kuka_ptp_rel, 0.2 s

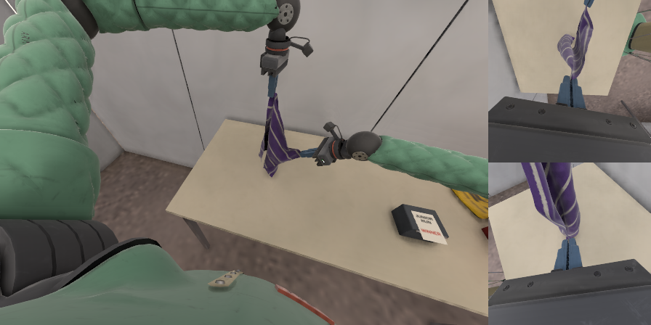R joints 79 57 -93 129 66 -38 8, 646 -73 235, 32 66 -68, 93 -35 9, 2. L joints 112 39 -100 111 107 -87 -30, 697 95 441, 0 0 -100, -98 18 0, 2. Torso joints 755. Base. Head 17 49. Camera 138 22 711, 62 20 -76, 29 -96 0

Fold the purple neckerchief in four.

R: PTP_REL {A1 3.79, A2 -0.08, A3 -0.91, A4 -1.40, A5 7.59, A6 -5.14, A7 -6.82}
R: GRIP(2.7)
L: PTP_REL {A1 -0.58, A2 0.45, A3 -0.18, A4 -0.02, A5 -0.61, A6 0.65, A7 0.94}
L: GRIP(3.1)
